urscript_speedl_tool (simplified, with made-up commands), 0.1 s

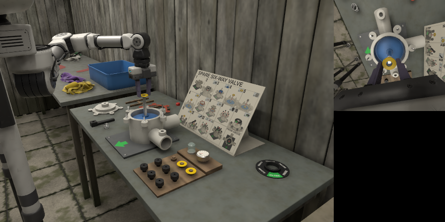R -112 329 1059, -1 100 0, 84 1 54, 37. Base. Camera 1310, -1 37 93, 100 3 0

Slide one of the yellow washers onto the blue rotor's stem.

speedl(in_tool([0.001, -0.004, 0.036, 0.00, -0.01, -0.63]), a=5)
rq_move(195)
set_base([0.000, 0.000, 0.00])
